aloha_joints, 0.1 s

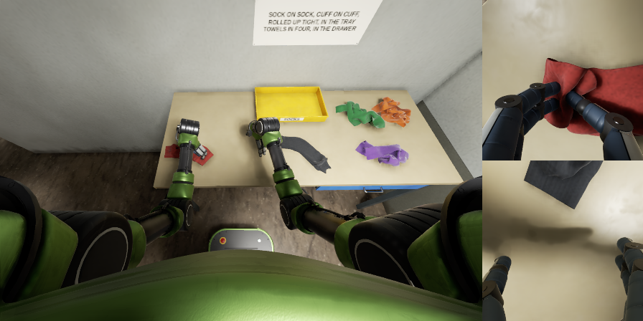R joints -14 14 86 13 -62 161, 604 -72 877, 0 0 -100, -86 -51 0, 126, tips 0 -75 145, 12 74 147, -12 74 147. L joints -1 12 87 -20 -89 -118, 543 215 853, -13 -27 -95, 43 85 -30, 7, tips 0 13 146, 12 -11 147, -12 -11 147. Torso joints 688. Base. Head 0 63. Camera 97 0 1674, 45 0 -89, 0 -100 0
[-0.015, 0.212, 1.519, -0.354, -1.546, -2.052, 0.05, 0.000, 0.013, 0.146, 0.012, -0.011, 0.147, -0.012, -0.011, 0.147, -0.238, 0.252, 1.502, 0.219, -1.085, 2.805, 1.00, 0.000, -0.075, 0.145, 0.012, 0.074, 0.147, -0.012, 0.074, 0.147, 0.688, 0.000, 0.000, 0.000, 0.000, 1.100]

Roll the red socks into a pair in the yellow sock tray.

[-0.113, 0.161, 1.565, -0.550, -1.503, -1.959, 0.04, 0.000, 0.012, 0.146, 0.012, -0.012, 0.146, -0.012, -0.011, 0.146, -0.238, 0.252, 1.502, 0.219, -1.085, 2.805, 1.00, 0.000, -0.075, 0.146, 0.012, 0.074, 0.147, -0.012, 0.074, 0.146, 0.688, 0.000, 0.000, 0.000, 0.001, 1.099]
